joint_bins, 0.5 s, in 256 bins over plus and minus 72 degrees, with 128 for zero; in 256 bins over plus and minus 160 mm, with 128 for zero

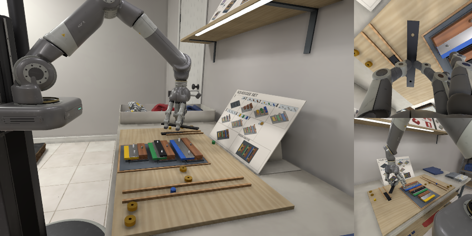R joints -27 37 -17 96 -2 57 111, 620 144 102, 0 0 -100, -53 -85 -1, 3, tips 0 -15 176, 30 98 175, 0 11 178, -30 95 176. Torso joints 734. Base. Camera 449 -776 341, 16 96 -23, 99 -16 4

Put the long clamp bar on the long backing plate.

136 125 115 136 137 126 156 0 128 128 128 128 128 128 128 128 128 128 128 128 128 128 128 128
